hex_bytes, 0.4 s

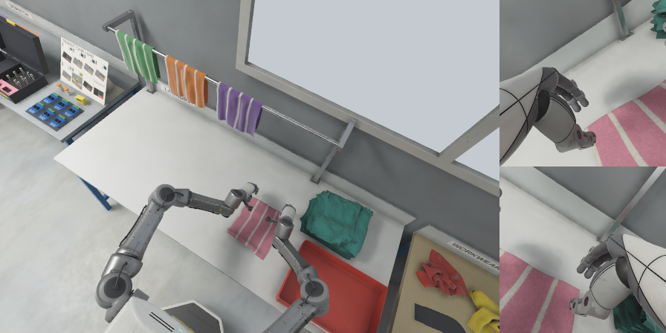R 332 1383 571, -1 98 21, 51 -18 84, 44, tips 14 21 134, 25 81 135, 7 81 136, -11 81 131. L 160 1382 673, 18 98 10, -51 18 -84, 43, tips 14 -21 134, 25 -81 135, 6 -80 135, -12 -81 132. Base. Camera 1461, 9 84 53, 99 -11 0

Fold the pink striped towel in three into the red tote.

7F483D8EE8D97EC81194A8008008008008008008008008008008008007CD7E88EE7287EB7EF952800800800800800800800800800800800800800800800
